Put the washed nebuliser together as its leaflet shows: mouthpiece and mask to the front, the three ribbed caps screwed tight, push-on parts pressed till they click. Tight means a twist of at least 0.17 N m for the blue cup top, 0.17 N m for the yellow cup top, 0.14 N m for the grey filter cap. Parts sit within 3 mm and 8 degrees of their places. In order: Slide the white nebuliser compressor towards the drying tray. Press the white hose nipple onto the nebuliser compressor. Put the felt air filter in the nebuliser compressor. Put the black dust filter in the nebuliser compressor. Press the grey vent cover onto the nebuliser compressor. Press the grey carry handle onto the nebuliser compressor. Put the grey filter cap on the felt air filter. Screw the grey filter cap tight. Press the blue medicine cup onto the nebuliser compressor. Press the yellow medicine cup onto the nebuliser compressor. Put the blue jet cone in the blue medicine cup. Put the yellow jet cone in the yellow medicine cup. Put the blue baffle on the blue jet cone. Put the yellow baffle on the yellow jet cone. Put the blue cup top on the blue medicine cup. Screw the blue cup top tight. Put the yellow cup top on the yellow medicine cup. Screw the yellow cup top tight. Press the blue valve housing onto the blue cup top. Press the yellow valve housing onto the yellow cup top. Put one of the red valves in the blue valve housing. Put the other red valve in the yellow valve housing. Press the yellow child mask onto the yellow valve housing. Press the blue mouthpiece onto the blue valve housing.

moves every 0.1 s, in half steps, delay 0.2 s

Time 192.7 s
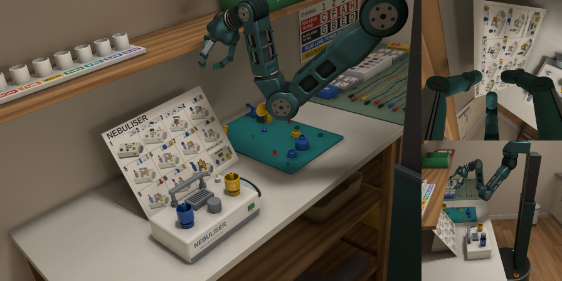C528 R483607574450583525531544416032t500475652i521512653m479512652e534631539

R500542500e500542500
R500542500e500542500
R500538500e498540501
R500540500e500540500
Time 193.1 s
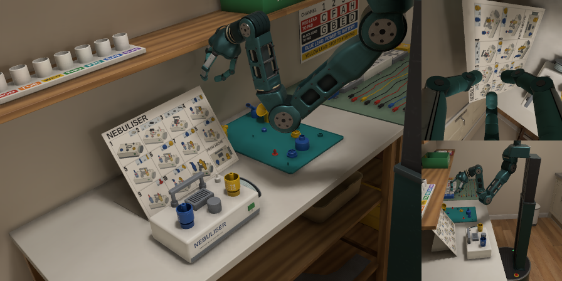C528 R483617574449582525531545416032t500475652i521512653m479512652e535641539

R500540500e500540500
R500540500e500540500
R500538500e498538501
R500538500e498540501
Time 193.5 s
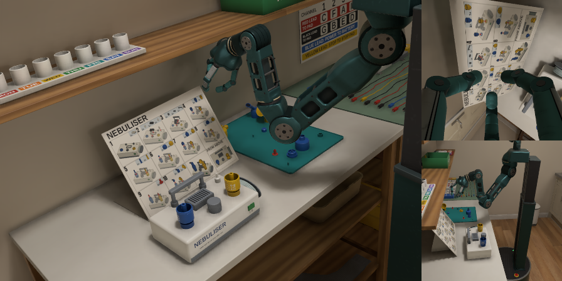C528 R483625574449583525531544416032t500475652i521512653m479512652e535649539

R500540500e500542500
R500542500e500542500
R500540500e500542500
R500538500e498540501
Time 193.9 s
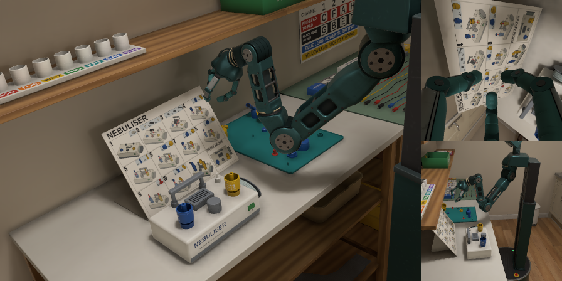C528 R483634574449582525531545416032t500475652i521512653m479512652e535658539

R500540500e500542500
R501544502e502544499
R501540502e500542500
R502540499e500540500
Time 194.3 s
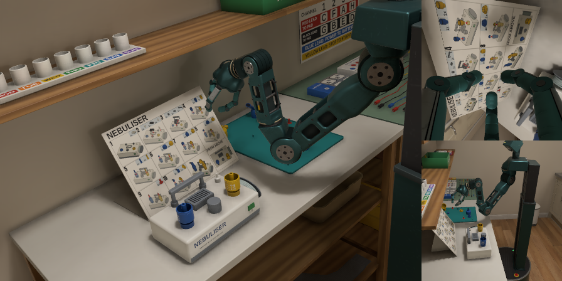C528 R483642574449582525531545416032t500475652i521512653m479512652e535666539

R502540499e499540498
R500542500e500542500
R500542500e500542500
R500540500e498540501
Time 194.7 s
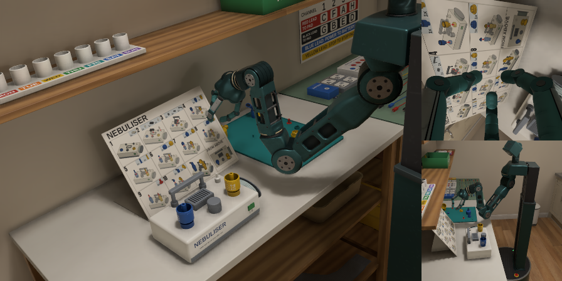C528 R483651574449583525531544416032t500475652i521512653m479512652e535675539

R500540500e500542500
R500540500e500540500
R500538500e498538501
R500530500e492532502
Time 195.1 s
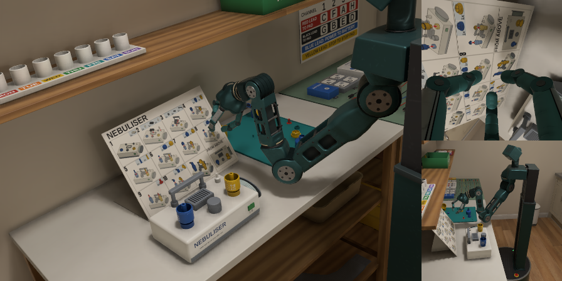C528 R483661574449582525531545416032t500475652i521512653m479512652e535686539

R500522500e492524502
R500512500e496514500
hold
hold
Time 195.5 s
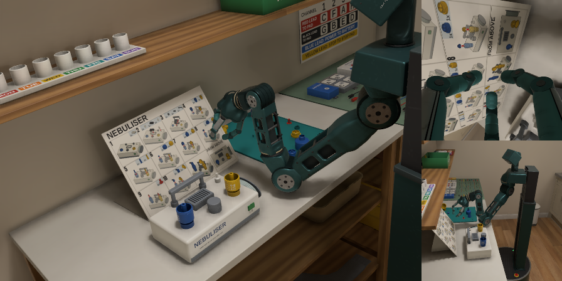C528 R483667574450583525531544416032t500475652i521512653m479512652e533691539

R505506516499504494500
R511512533494510487500
R518516552490518480500
R526522566486524478500
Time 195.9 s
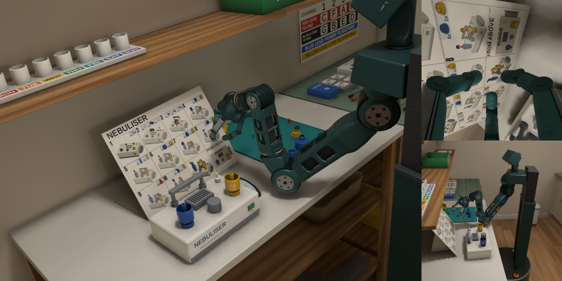C528 R484668575451583525530544415032t500475652i521512653m479512652e533691540

R535526584483534475500
R541528599481542472500
R548530609479548473500
R552534613479552477500
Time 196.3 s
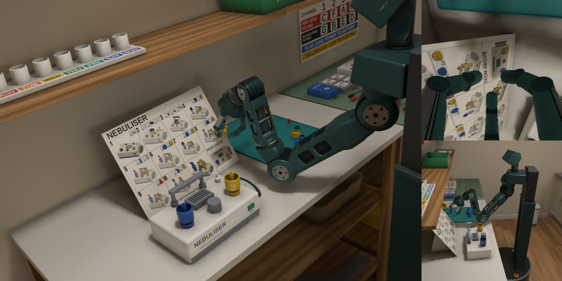C528 R489672589469592524521531407032t500475652i521512653m479512652e532686548

R554536612481554484500
R558538610484556489500
R564540609484560493500
R566540605485562498500
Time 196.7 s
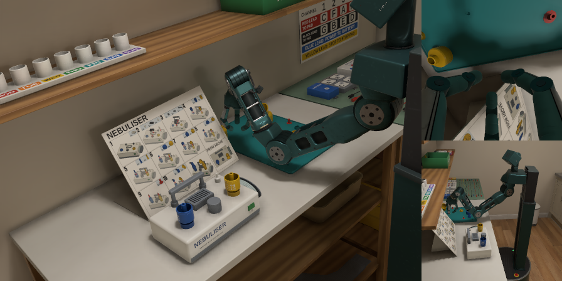C528 R501679612493599515489514402032t500475652i521512653m479512652e534678562

R566538600487564501500
R564536590489562502500
R558534572494556501500
R547534554497544502500
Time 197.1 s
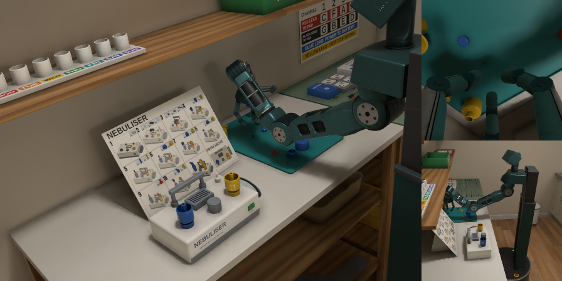C528 R516689636500600503442502419032t500475652i521512653m479512652e543667580

R529536532498526501500
R514534515500512500500
R505522504
R500508500
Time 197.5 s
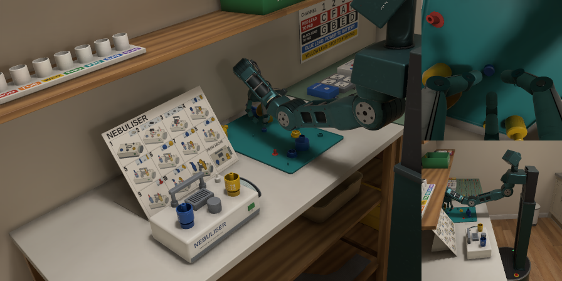C528 R525695646500600500422499437032t500475652i521512653m479512652e546663585

hold
R499498498500500500500
R500500500
R499508498
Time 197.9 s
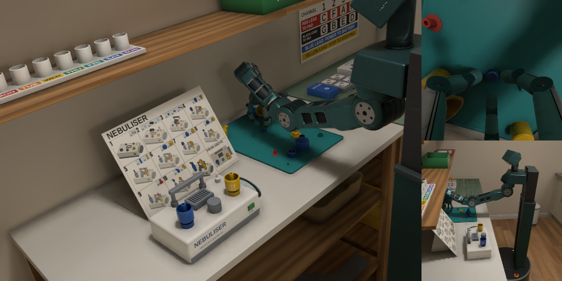C528 R525698646500600500421500438032t500475652i521512653m479512652e547664585

R499516498
R497520499
R498520501500502500500t500502500i497498500m502499500
R500516500t500504500i495497500m504498500
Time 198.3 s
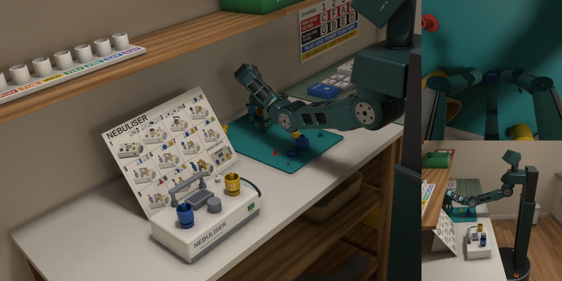C528 R525700646500600500421500438032t500475652i521512653m479512652e547665584

R500512500t500504500
Rt500504500i495497500m504498500
Rt500504500i495497500m504498500
Rt500504500i495497500m504498500
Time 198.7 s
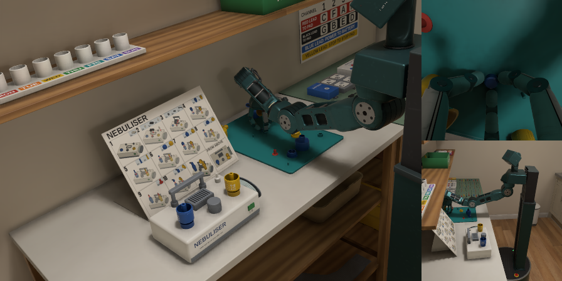C528 R525703646500600500421500439023t500479652i517510653m483510652e547666584

Rt500504500i495497499m504497500
Rt500499500i499499499m505497500
Rt500503499i494497497m504498498
R500500500t500507497i490494495m507496495
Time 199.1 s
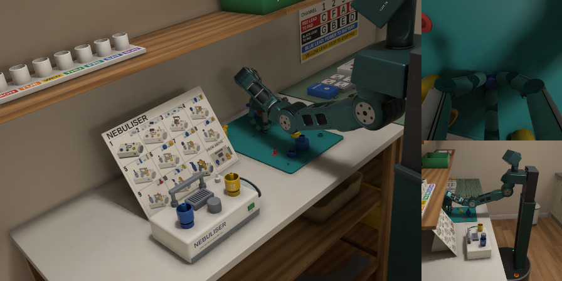C528 R525703646500600500421500439018t500482653i514508654m485508653e547666584

R500486500i490494495m507496495
R498468497500496500500t500506497i492495496m506497497
R488452488501488497500
R474444473502476496500
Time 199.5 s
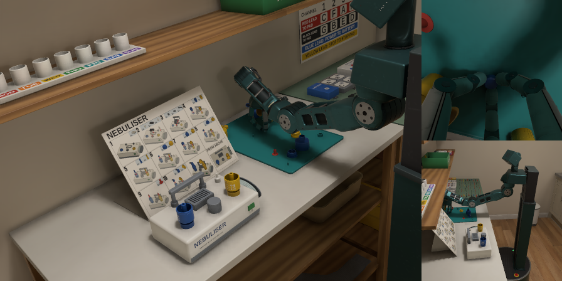C528 R525700646500600500421500438016t500482652i513508653m487508652e547665584

R456440454506462494500
R443444434508448493500
R437450416508442493500i492495496m506496497
R436456406509440492500t500507497i491494495m507495496
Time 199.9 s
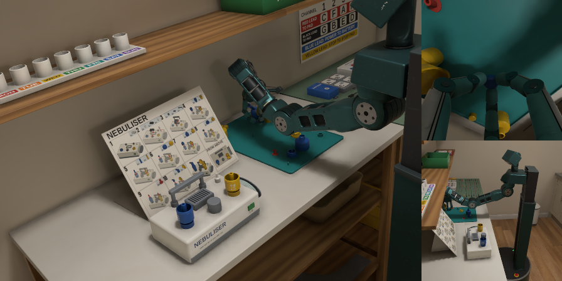C528 R517688637503600504440505420016t500482652i514508653m486508652e541667579

R434460402509440492500t500508497i490493495m508495496
R433464401510444494500i490493495m508495496
R434468400507448496500i490493495m508495496
R434470400506452499500i490493495m508495496
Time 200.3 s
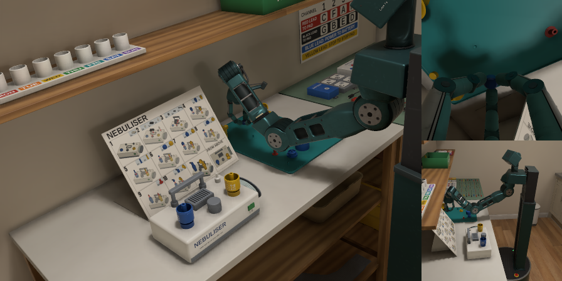C528 R504680620505599512475513404016t500482652i513508653m487508652e534672569

R433474398505454501500
R435474397505456501500i490493494m508495496
R437476396503460501500
R437476396503460501500i490493494
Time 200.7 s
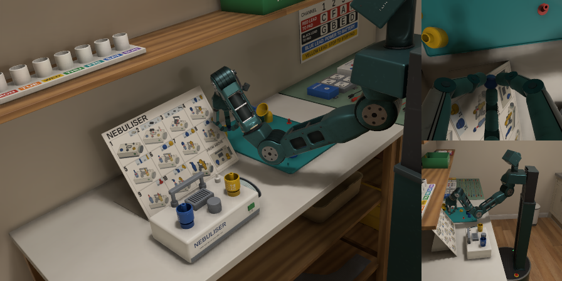C528 R488673595499598519514519403016t500482652i513508653m487508652e525675551

R438478395503460501500i491493495m508495496
R442480393503460501500i491493495m508495496
R445480391503462501500i491493495m508495496
R449480388502462499500i491493495m507495496
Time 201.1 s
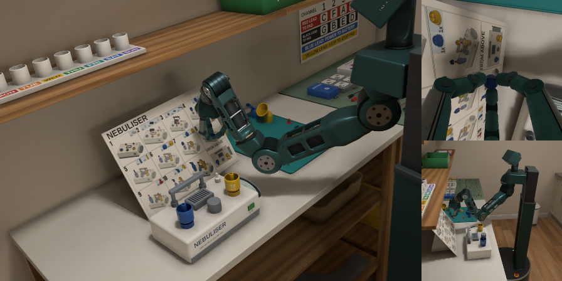C528 R477669576494598521538521410016t500482652i513508653m487508652e520673541

R452482386502460496500t500508496i491493495m507494496
R454484385502460496500i491493495m507494496
R457486383502460496500i491493495m507494496
R462486383501460495500i491493495m507494496
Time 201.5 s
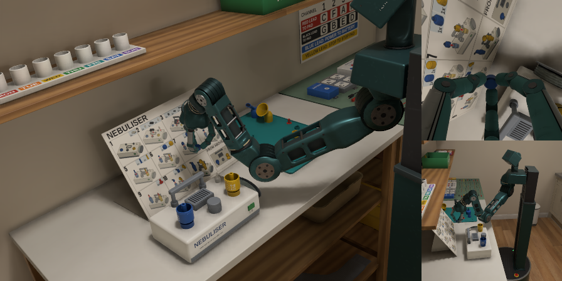C528 R464665549489597521565522427016t500482652i513508653m487508652e515670523

R469488383499462494500i491492495m507494496
R472488381499462494500i491492495m507494496
R480490379496462493500i491492495m507494496
R487490379492462491500i491492495m507494496
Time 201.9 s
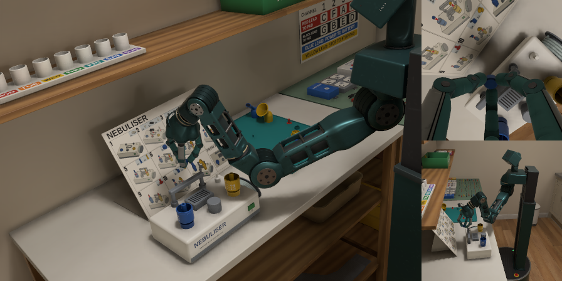C528 R457662524488598518584519449016t500482652i513508653m487508652e514665509

R498492384488464488500i491492495m507494496
R504494395486468488500i491492495m507494496
R510502412484474486500i491492494m507494496
R512508432486480488500i491492494m507494496
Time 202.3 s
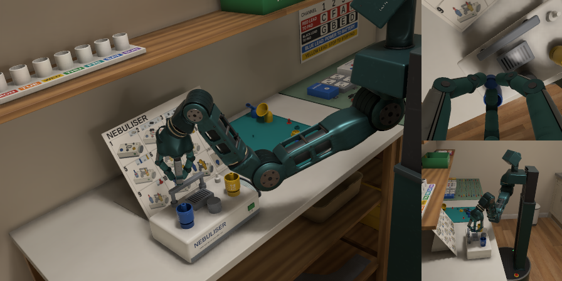C528 R456660499493599509596509472016t500482652i513508653m487508652e514659499

R512518455489486490500i491492494m507494496
R507524477492492495500i491492495m507494496
R504518491496496498500i491492495m507494496
Ri491492495m507494496
